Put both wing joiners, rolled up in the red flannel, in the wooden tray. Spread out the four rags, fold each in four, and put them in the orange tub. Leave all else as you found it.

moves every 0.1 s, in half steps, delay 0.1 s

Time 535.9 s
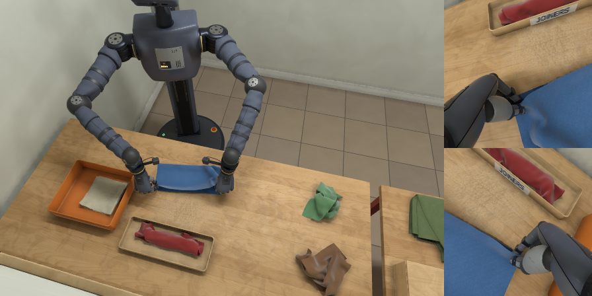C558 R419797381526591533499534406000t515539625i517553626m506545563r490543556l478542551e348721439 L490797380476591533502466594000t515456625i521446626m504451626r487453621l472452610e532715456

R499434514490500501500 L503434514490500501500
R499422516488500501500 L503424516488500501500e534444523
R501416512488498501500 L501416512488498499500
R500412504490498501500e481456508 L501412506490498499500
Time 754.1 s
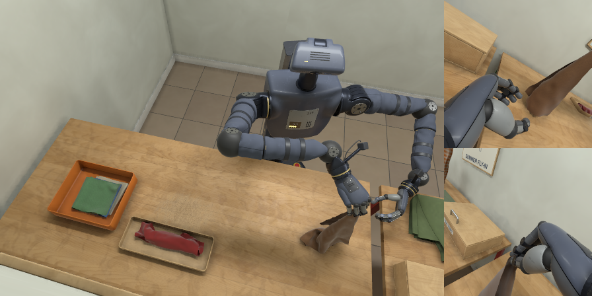C558 R610720324539588472526461412000t515539625i521549625m504548626r487547621l472549609e504689369 L654776344405532495495500600040t515481624i521426625m504426625r488425621l473423610e719740444

R492492503500490500500
R492492501502490500500
R492494503500490500500
R492494503500490500500e486496505
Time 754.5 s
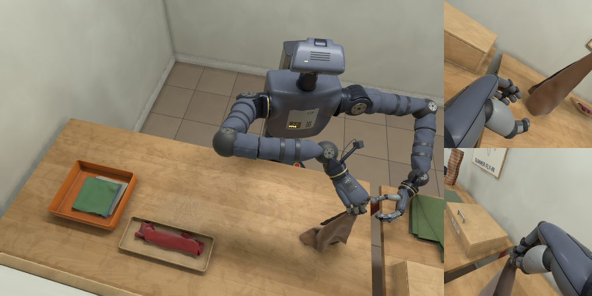C558 R608718325540589476533462414000t514539625i521549625m504548626r487547621l472549609e500689370 L654776344405532495495500600040t515481624i521426625m504426625r488425621l473423610e719740444

R492492503500490502500 Le498506502
R492490503500492502500
R494494503500492500500
R494494501500490500500
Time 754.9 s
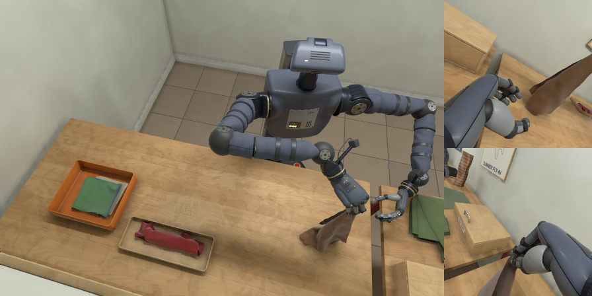C558 R607717326540589478539462416000t514539625i521549625m504548626r487547621l472549609e498689371 L653776344405532495495500600040t515481624i521426625m504426625r488425621l473423610e719741445

R492494501500490500500
R492492503500490500500
R492492505500490502500
R492492503500490502500
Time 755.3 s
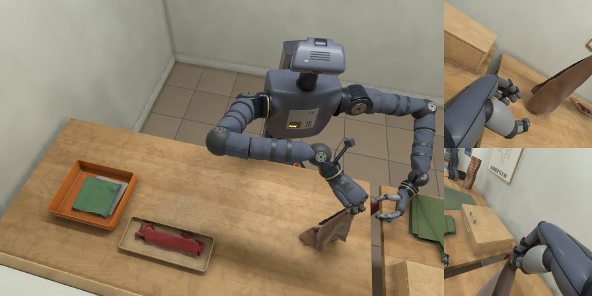C558 R605715326542589481545462419000t514539625i521549625m504548626r487547621l472549609e495690371 L653776344405532495495500600040t515481624i521426625m504426625r488425621l473423610e719741445

R494490503500490500500
R494492503502490500500
R492494503502490502500
R492494501500490502500
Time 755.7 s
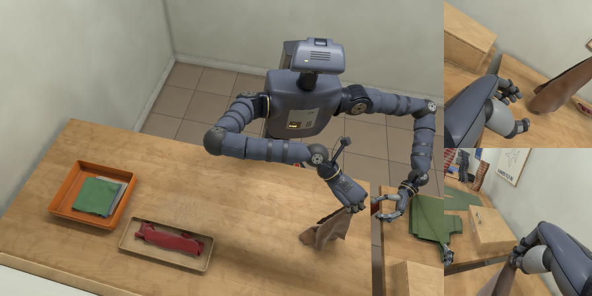C558 R604714327542589485552463423000t514539625i521549625m504548626r487547621l472549609e493691372 L654776344405532495495500600040t515481624i521426625m504426625r488425621l473423610e719741445

R492492503500490500500
R492492503500492500500
R492492503500492500500
R494492503500490502500
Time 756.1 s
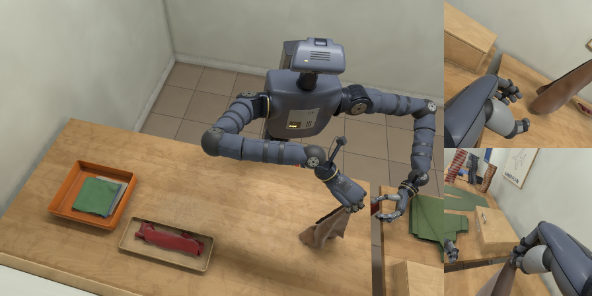C558 R603712327543590488557463427000t514539625i521549625m504548626r487547621l472549609e491692372 L654776344405532495495500600040t515481624i521426625m504426625r488425621l473423610e719741445

R494492501500490502500
R492494501500490500500
R492494503500490500500
R492492503500490500500
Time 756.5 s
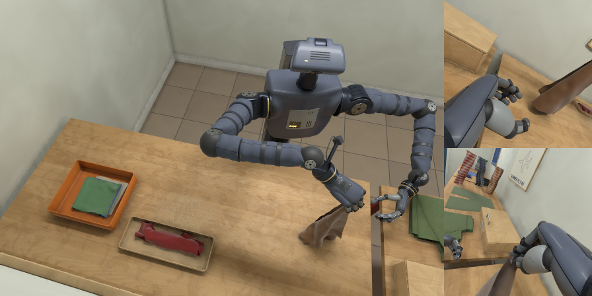C558 R601711328543590491563464431000t514539625i521549625m504548626r487547621l472549609e490694372 L654776344405532495495500600040t515481624i521426625m504426625r488425621l473423610e719741445

R494492503500490502500
R494494503500490502500
R494492503500490500500
R492492503502490500500
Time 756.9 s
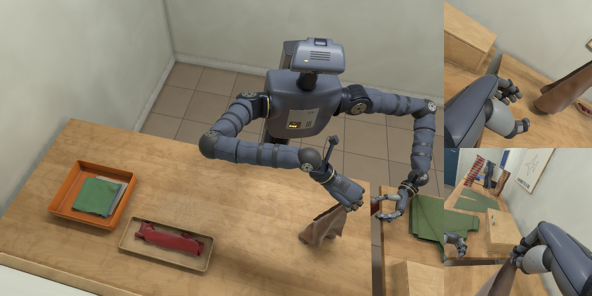C558 R600709328542590494568464436000t514539625i521549625m504548626r487547621l472549609e489696371 L654776344405532495495500600040t515481624i521426625m504426625r488425621l473423610e719741445

R492494503502490502500e498502500
R492492503500490502500
R494492503500492500500
R494492503500492500500
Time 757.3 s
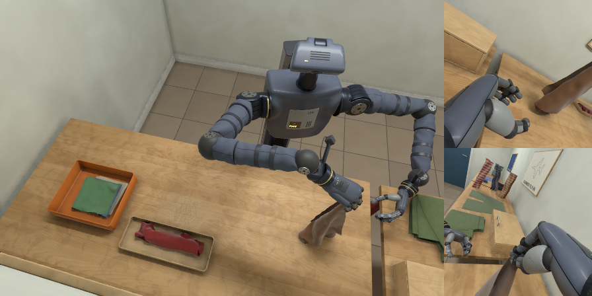C558 R598708329542591498573465441000t514539625i521549625m504548626r487547621l472549609e489697371 L654776344405532495495500600040t515481624i521426625m504426625r488425621l473423610e719741445

R492494501500490500500
R492494503500490500500
R494494503500492502500
R496494502500492502500
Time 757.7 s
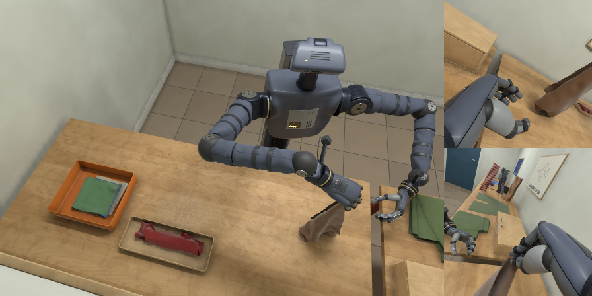C558 R597706329542591501577465446000t514539625i521549625m504548626r487547621l472549609e488699371 L654776344405532495495500600040t515481624i521426625m504426625r488425621l473423610e719741445

R496494502500494500500
R496496500500496500500
hold
hold
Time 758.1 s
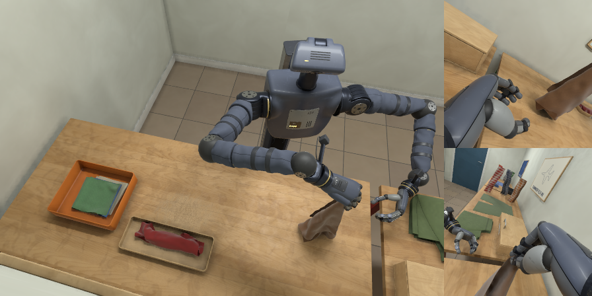C558 R596705330541591503579466449000t514539625i521549625m504548626r487547621l472549609e489700370 L654776344405532495495500600040t515481624i521426625m504426625r488425621l473423610e719741445

hold
hold
hold
hold
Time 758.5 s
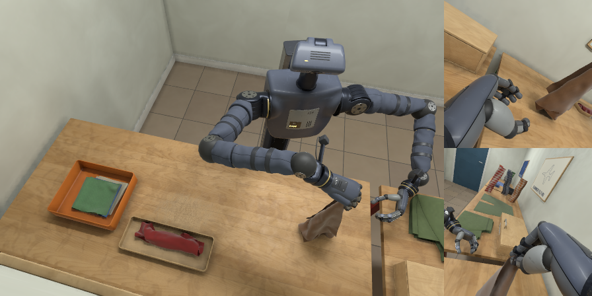C558 R596705330541591503579466450000t514539625i521549625m504548626r487547621l472549609e489700370 L654776344405532495495500600040t515481624i521426625m504426625r488425621l473423610e719741445

hold
hold
hold
hold
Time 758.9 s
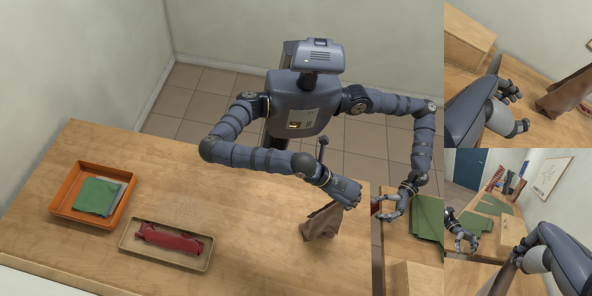C558 R596705330541591503579466450000t514539625i521549625m504548626r487547621l472549609e489700370 L654776344405532495495500600040t515481624i521426625m504426625r488425621l473423610e719741445

hold
hold
hold
hold
